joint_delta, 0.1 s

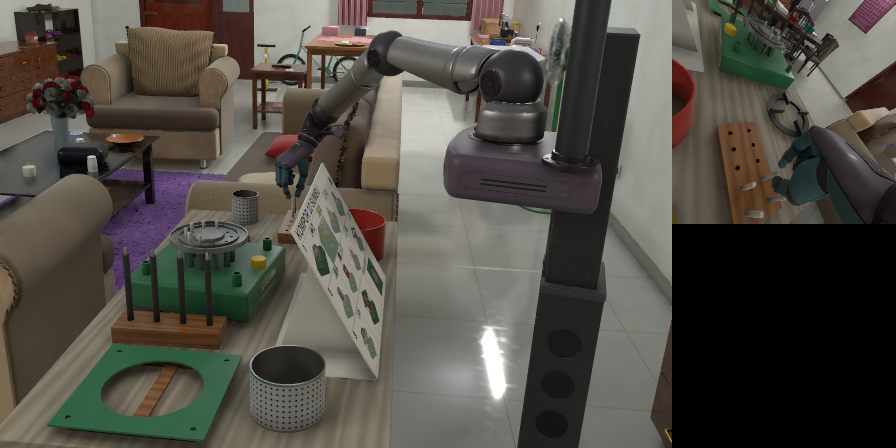R joints 36 88 -11 34 -128 -70 64, 613 -309 95, -1 1 -100, 57 82 0, 4, tips 15 33 124, 16 61 125, 6 43 74, -10 40 66, -22 38 59. Torso joints 858. Base. Camera -37 1343 666, 29 -89 -35, -95 -31 3

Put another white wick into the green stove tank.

R499514499493503509494496t500505500i500495500m500500500r500500500l500500500 B500500500
